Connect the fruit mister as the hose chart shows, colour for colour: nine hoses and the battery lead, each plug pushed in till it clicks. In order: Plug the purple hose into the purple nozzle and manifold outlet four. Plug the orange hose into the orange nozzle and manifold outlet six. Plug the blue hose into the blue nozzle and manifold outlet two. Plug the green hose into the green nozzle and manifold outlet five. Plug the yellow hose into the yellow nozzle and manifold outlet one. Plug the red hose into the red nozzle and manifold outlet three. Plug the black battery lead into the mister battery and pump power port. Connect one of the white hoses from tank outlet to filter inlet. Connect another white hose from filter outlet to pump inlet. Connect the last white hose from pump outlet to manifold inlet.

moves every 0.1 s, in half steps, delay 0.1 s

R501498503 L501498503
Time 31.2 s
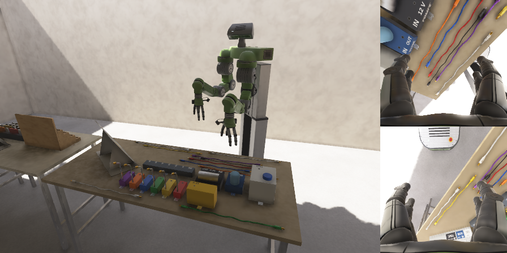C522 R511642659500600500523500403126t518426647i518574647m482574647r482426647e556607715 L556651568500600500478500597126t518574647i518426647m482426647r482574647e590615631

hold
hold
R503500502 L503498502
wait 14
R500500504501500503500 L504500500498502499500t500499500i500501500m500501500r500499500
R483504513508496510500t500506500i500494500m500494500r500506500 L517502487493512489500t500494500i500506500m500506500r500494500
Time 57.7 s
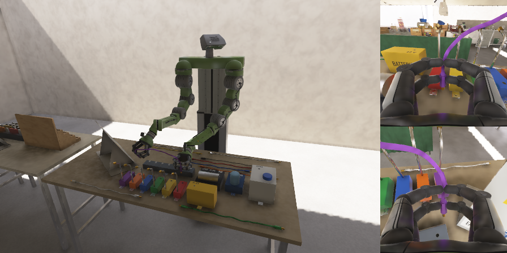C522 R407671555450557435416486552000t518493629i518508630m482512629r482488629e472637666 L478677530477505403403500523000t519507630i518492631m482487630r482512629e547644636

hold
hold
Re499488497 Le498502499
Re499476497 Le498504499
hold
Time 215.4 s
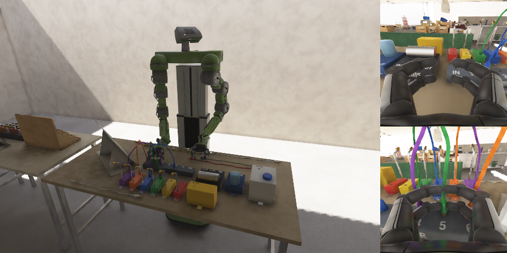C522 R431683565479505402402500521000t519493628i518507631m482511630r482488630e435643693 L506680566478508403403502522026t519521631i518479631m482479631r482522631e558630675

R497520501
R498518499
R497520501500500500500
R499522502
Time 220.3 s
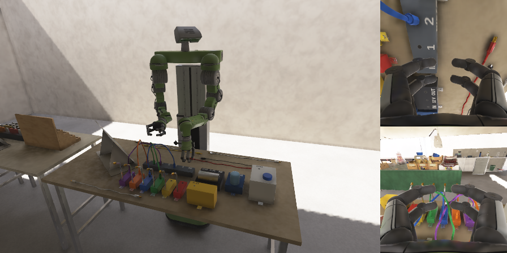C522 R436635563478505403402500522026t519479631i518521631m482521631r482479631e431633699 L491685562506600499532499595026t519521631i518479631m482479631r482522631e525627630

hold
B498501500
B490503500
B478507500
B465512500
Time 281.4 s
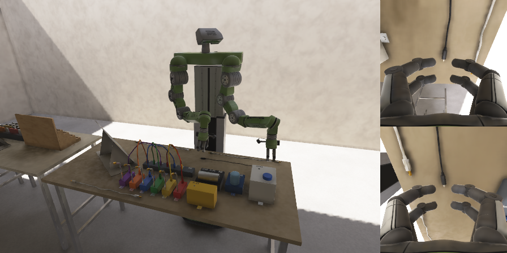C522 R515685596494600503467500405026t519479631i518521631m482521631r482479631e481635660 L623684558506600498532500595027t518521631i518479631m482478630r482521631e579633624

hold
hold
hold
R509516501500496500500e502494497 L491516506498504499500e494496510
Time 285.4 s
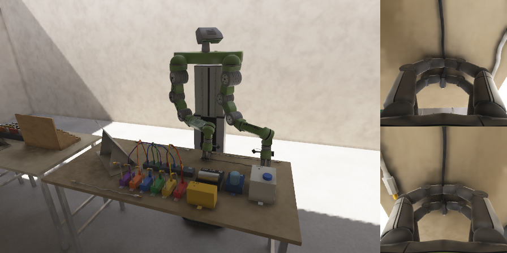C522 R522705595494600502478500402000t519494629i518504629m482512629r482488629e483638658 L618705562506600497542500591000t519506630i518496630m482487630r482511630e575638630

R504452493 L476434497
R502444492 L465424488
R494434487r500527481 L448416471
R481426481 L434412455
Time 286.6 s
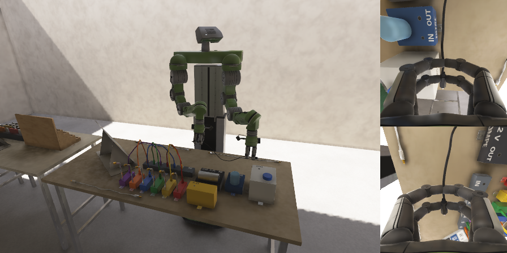C522 R506661581497600501475501403000t519494629i518504629m482512629r482488629e482619649 L580667531494599484532517593000t519506630i518496630m482488630r482511630e572625616

R456420452496526476500 L443480456457466540500
R452424448493526473500 L445480460457464540500
R451430442491526473500 L447480461457464540500
R448436440489526472500 L448482462458466542500
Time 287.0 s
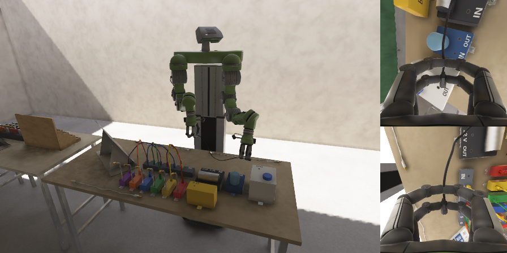C522 R498644570515599497458504409000t519494629i518504629m482512629r482488629e478610642 L568662520477585453501548588000t519506630i518496630m482488630r482511630e571630624

R443442440485524470500e467492466 L450482463460466543500e495518535
R439448439481524470500 L449480464459468545500
R433458441479524469500 L448478466460470546500
R428464442477524469500 L445480467461470549500
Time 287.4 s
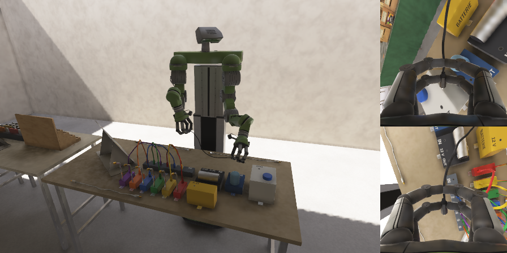C522 R486633556534593483444506418000t519494629i518504629m482512629r482488629e470609636 L556658511469560427465564568000t519506630i518496630m482488630r482511630e569635633

R423476442474524470500 L443482467464474551500
R419486444471522471500 L439486470465476554500
R415498451468520471500 L431488475468480556500
R410504459467520473500 L425490480471482559500
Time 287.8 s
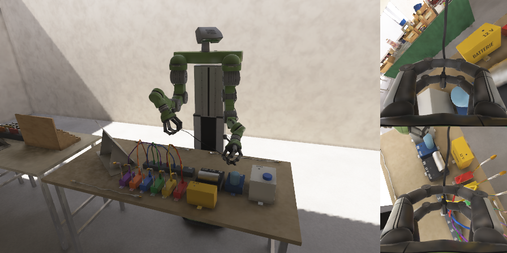C522 R471628543549578461433506426000t519494629i518504629m482512629r482488629e461613634 L544654503467529410431558544000t519506630i518496630m482488630r482511630e568639636

R408506470470520477500 L418496488475486560500
R409506480471518482500 L414500495481488561500
R417508490475516487500 L407504502493492554500
R427508493480514490500 L402506508504498547500
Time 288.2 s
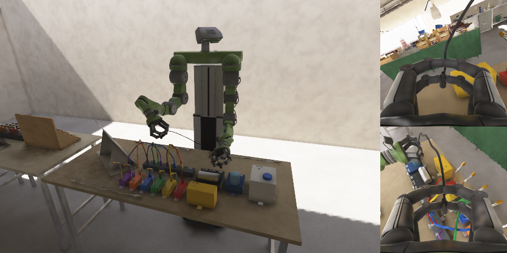C522 R452628536554560441424503435000t519494629i518504629m482512629r482489629e454619637 L526653500470502405409528529000t519506630i518496630m482488630r482511630e566643633

R439504496484512492500 L409506515512504533500
R449504499487510494500 L423508519514506523500
R460504501490508497500 L439508519511506516500
R468502499492506498500 L455508517509502512500
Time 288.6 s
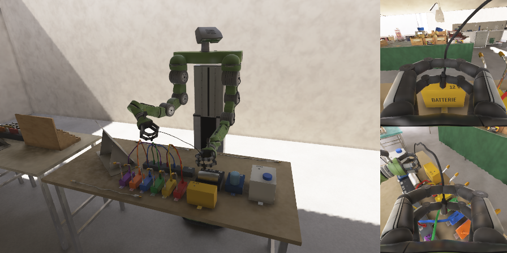C522 R439629535552551431420501440000t519494629i518504629m482512629r482488629e450620638 L508655502468502405405505532000t519506630i518496630m482488630r482511630e562637629

R482500499 L476504509505500508500
Rm500473481
L500498500500502500500
L502498501
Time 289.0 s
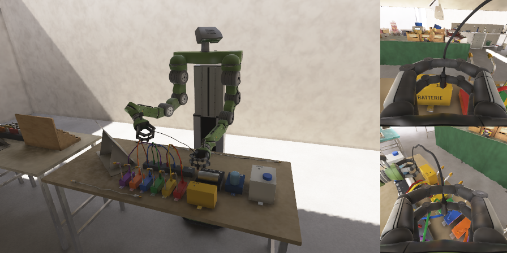C522 R435630534551548429419500442000t519494629i518504629m482512629r482488630e449621638 L503656504467503406405500533000t519506630i518496630m482488630r482511630e561636628

R503498502498500499500
hold
Ri500474478
Rm500473480
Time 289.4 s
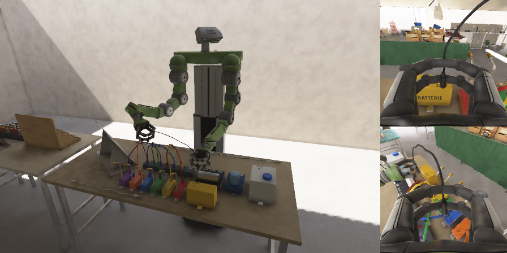C522 R436630534551548428419500442000t519494629i518504629m482512629r482488630e449621638 L503656504467503406406500533000t519506630i518496630m482488630r482511630e561636628

hold
R503498502 L503498502
L504498500
R503498502
hold
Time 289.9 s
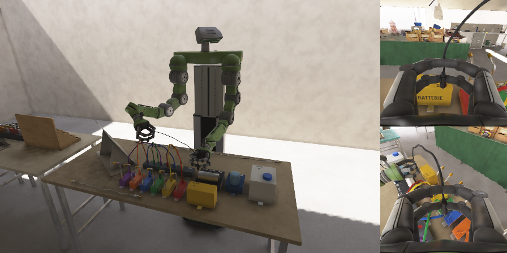C522 R436630534551548428419500442000t519494629i518504629m482512629r482488630e449621638 L503656504467503406406500533000t519506630i518496630m482488630r482511630e561636628

hold
R502498501
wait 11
R522498495508498502500 L501498498
R543496487516496508500 L498498492
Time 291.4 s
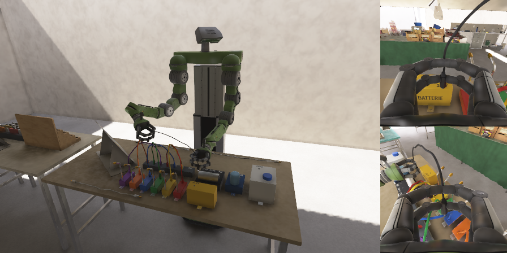C522 R437630534551549430419501442000t519494629i518504629m482512629r482488630e449620638 L503656503467503406406500533000t519506630i518496630m482488630r482511630e561636628

R566494477525494513500 L498500487499500502500
R583494471532496517500 L498502485
R603494465538498526500 L498502485
R616492460540502531500 L497500482
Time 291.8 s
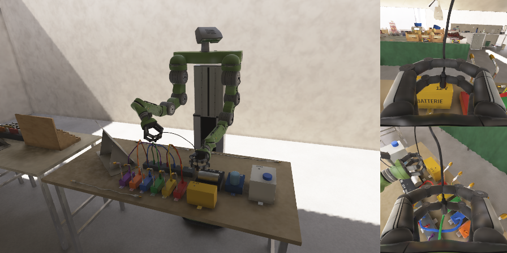C522 R450630529548566441420504440000t519494629i518504629m482512629r482488630e453616632 L502656500467503406406499533000t519506630i518496630m482488630r482511630e560637626

R617492461532504529500 L495502481499498502500
R610494466521504522500 L495502478
R595496471511502513500 L492504479
R578496475r500527480 L493506477499500502500
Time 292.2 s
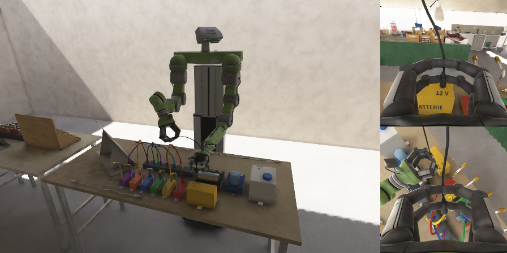C522 R476630520532584456419501442000t519494629i518504629m482512629r482488630e466606619 L501657495468502405405499532000t519506630i518496630m482488630r482511630e557638621

R560498483e526500481 L492508479e492506483
R545498488 L491506480
R525498494 L493508481
L494506482
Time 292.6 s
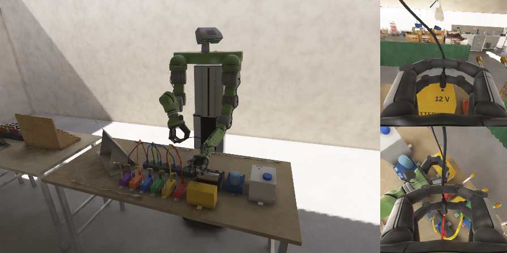C522 R485630517531584457419500442000t519494629i518504630m482512629r482488630e471606616 L500659490468501405405498532000t519506630i518496630m482488630r482511630e555640616

L494508487
L495508490
L496508491
L498508492
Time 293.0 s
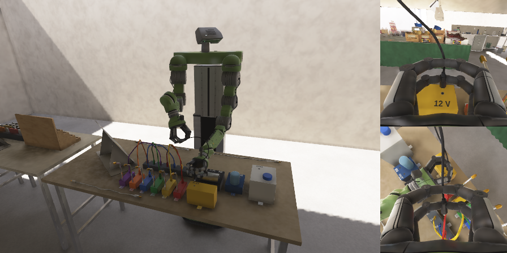C522 R486630517532584456419500442000t519494629i518504630m482512629r482488630e471606616 L499661487468501405405498532000t519506630i518496630m482488630r482511630e554640613

L497508493
L498506496
L498504499
L500504500
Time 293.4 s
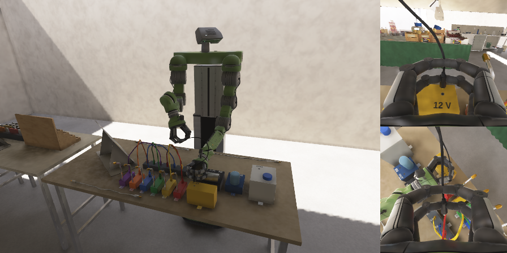C522 R486630517532584456419500442000t519494629i518504630m482512629r482488630e471606616 L498663486468501405405498532000t519506630i518496630m482488630r482511630e553641611

L500502500
hold
hold
Lr500472479
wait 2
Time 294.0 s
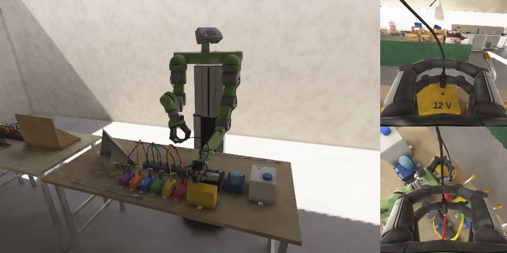C522 R486630517532584456419500442000t519494629i518504630m482512629r482488630e471606616 L498664485468501405405498532000t519506630i518496630m482488630r482511630e553641611

L500496504
R498498503
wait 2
R501498503
hold
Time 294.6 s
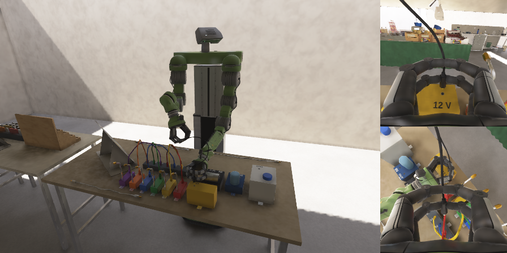C522 R485630517532584456419500442000t519494629i518504630m482512629r482488630e471606616 L498664486468501405405498532000t519506630i518496630m482488630r482511630e553641611

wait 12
L498504503498500499500
L500518504
L500524504498500499500
L501518503
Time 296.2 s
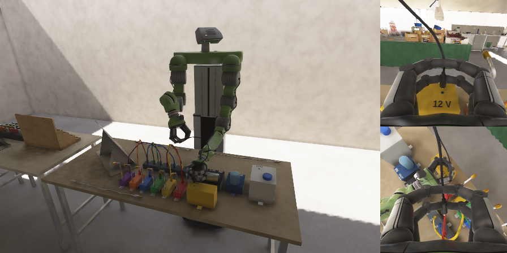C522 R485629517532584456419500442000t519494629i518504630m482512629r482488630e471606616 L498666486468501405405499532000t519506630i518496630m482488630r482511630e552642610

L499510502
L499510502
L501514503
L501518503
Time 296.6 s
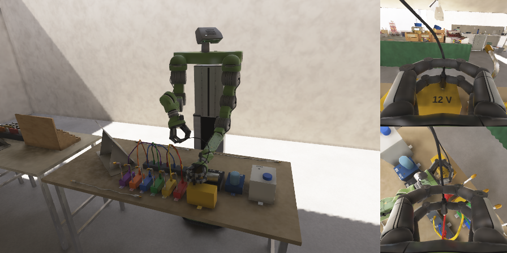C522 R485629517532584456419500442000t519494629i518504630m482512629r482488630e471606616 L498668486468500405405499532000t519506630i518496630m482488630r482511630e552641609

L501520503
L501522503
L501526503
L500528504
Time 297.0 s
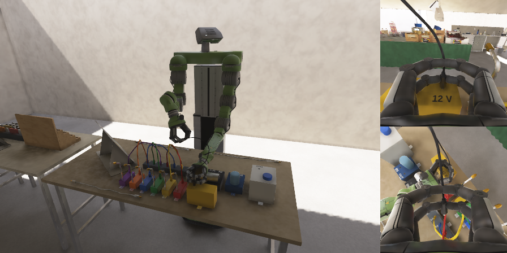C522 R485629518532584456419500442000t519494629i518504630m482512629r482488630e470606616 L498669486468500405405499532000t519506630i518496630m482488630r482511630e551641608

L500524504
L501524503
L501526503504500498500
L502528504
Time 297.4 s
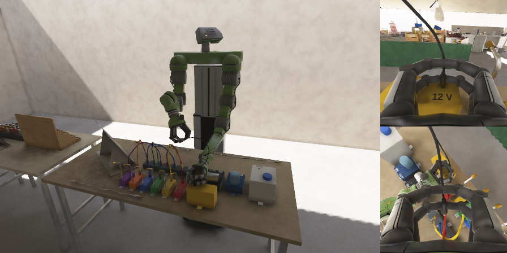C522 R486629518532584456419500442000t519494629i518504630m482512629r482488630e470606616 L498670486468500405405499532000t519506630i518496630m482488629r482511629e551641607

L501530505
hold
hold
Le498494496
hold
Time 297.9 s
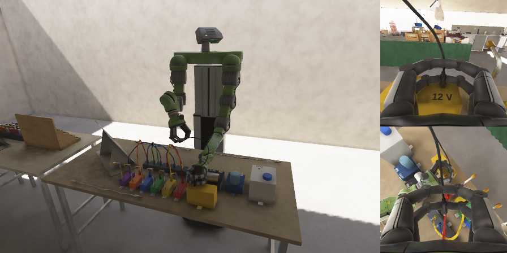C522 R485629518532584456419500442000t519494629i518504630m482512629r482488630e470605616 L498670486468500405405499532000t519506630i518496630m482488629r482511629e551640607

hold
hold
hold
hold
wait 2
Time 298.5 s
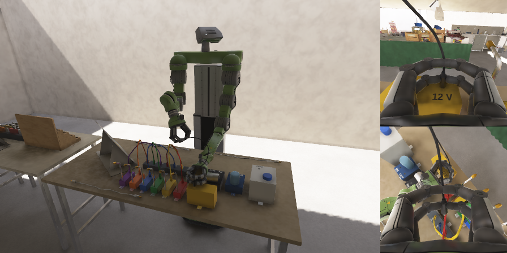C522 R485629518532584456419500442000t519494629i518504629m482512629r482488630e470605616 L498670486468500405405499532000t519506630i518496630m482488629r482511629e551640607

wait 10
L500524504i500525479m500526481r500473481
L500518504t500491492i500515487m500519488r500482488
L500518504503500499500t500503498i500498497m500505497r500496497
L501514505t500510501i500488501m500496501r500505501
L504500512t500511502i500486502m500496502r500506502
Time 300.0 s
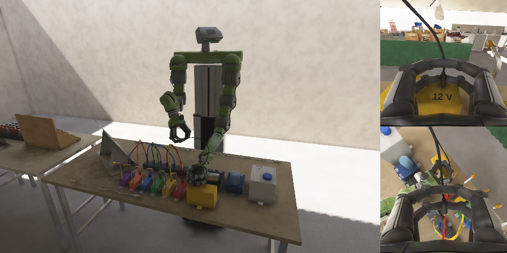C522 R485629518532584456419500442000t519494629i518504629m482512629r482488630e470605616 L498670486468501405405499532000t519507629i518496629m482487629r482512629e551640608

L508476521t500509502i500487503m500496502
L510446537t500503500i500494501m500498501
L517442557i500499500r500501500
L524456576t500498500r500499500
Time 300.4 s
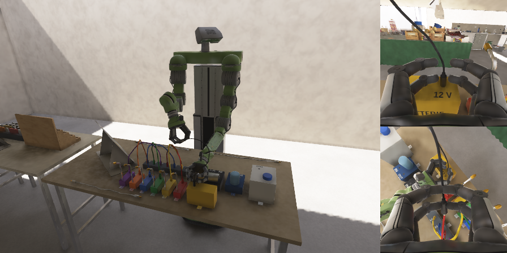C522 R485630517532584457419501442000t519494629i518504629m482512629r482488630e470605616 L499667489468502405405499532020t519518631i518482631m482483631r482517631e554642614

L530476586t500501500i500499500m500498500r500502500
L535484589t500504500i500497500m500496500r500504500
L540474585499498502500t500504500
L548448579500492500500
